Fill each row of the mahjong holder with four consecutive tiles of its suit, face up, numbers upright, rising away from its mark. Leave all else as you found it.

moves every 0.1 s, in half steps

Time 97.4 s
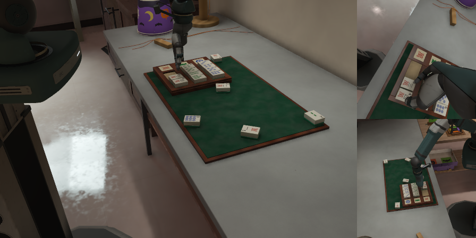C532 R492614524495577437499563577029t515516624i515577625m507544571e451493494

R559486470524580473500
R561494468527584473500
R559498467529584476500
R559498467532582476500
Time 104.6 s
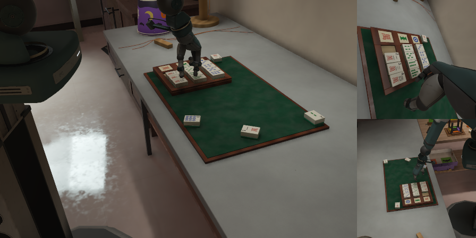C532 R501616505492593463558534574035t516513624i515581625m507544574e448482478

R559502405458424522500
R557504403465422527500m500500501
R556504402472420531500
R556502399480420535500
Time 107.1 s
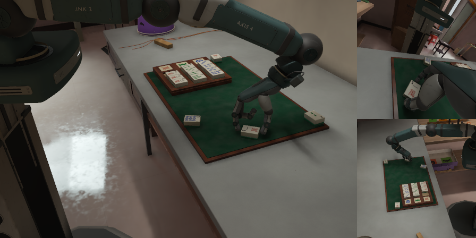C532 R537628443493596473407503536031t516515624i515579626m507544574e485547451

R499508501t499505500i500495500
Rt499504500i500495500
Ri500495500
Rt500501500i500497500
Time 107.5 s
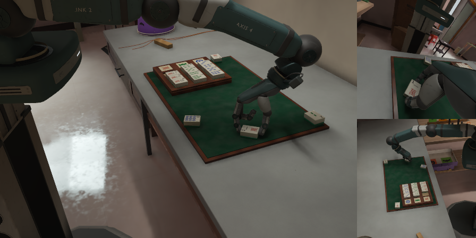C532 R537629443493596473407503536027t515517624i515575626m507544574e485548451

R500496500499502499500t501505499i501494499m500500498
R498484507496504498500t501510498i501490498m500500497
R491468519492508494500m500500497
R477452543478520485500t501511498i501489498m500500497
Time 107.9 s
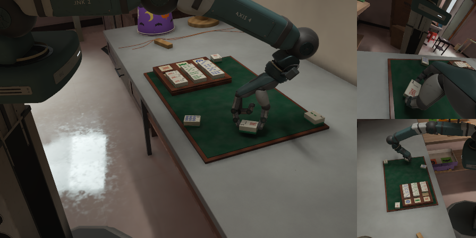C532 R536625446495595468409509541026t515518624i515574625m507544571e484541452

R464440567468534478500m500500497
R450444584463546469500m500500497
R441456595463556463500m500500497
R438474601468564459500
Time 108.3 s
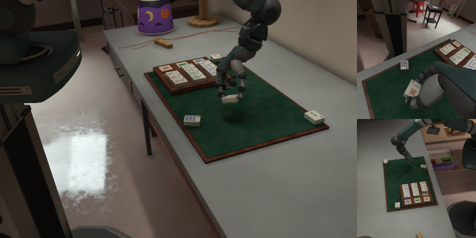C532 R525613465501583444435543562025t516518624i515574625m507544568e476511463

R441490598475566461500m500500497
R444500596483568461500
R446504594490572460500m500500497
R446502594497574462500
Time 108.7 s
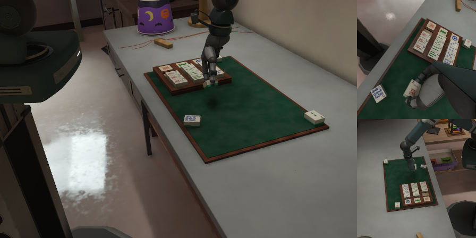C532 R512613487493577436488563577025t516519624i515574625m507544564e464496474

R447500596506576465500
R447500596513576467500m500501498
R444498596521576470500
R444498596528576474500
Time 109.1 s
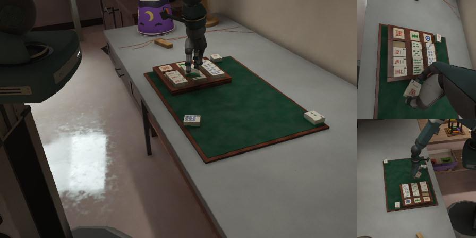C532 R500613508481586453546550573026t516519624i515574625m507545562e452486480

R443498597533576480500
R443500597540574485500
R441500595544570489500
R446510586544562495500
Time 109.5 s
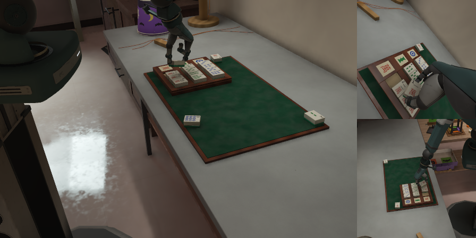C532 R488613529475597493583525550026t516518624i515574625m507545562e443481485

R453520573543552499500
R470526550531534501500
R482522528517518501500
R491516511507508502500
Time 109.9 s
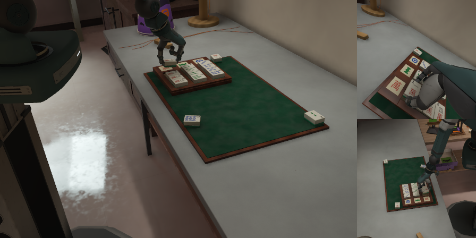C532 R483618539476596516592518534026t516518624i515574625m507545562e442484490

hold
hold
hold
R500514500501498499500
R500526497
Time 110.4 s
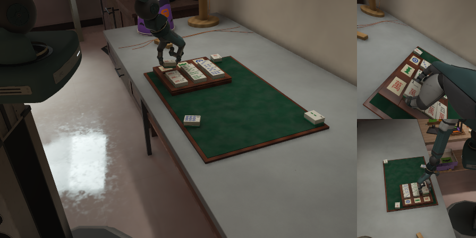C532 R483618539476596517592518534026t516518624i515574625m507545562e443485492

R503524492500500497500
R506512489499500499500
R503510492
R500512497
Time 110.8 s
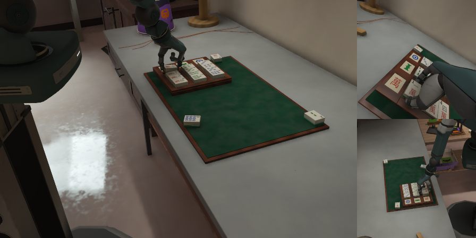C532 R483623538477596516592517534026t516518624i515574625m507545562e445487493

R501510501
R503504503503500497500
R499504499512500486500
R493508493519500479500
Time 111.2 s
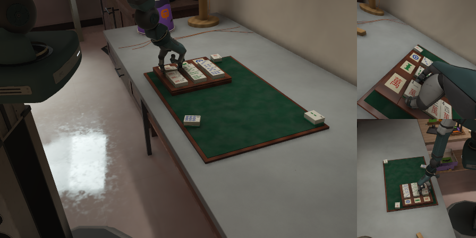C532 R483625538481596520593512535026t516518624i515573625m507545562e446489494

R493508493515502484500
R496506496
R499506499501500499500
hold
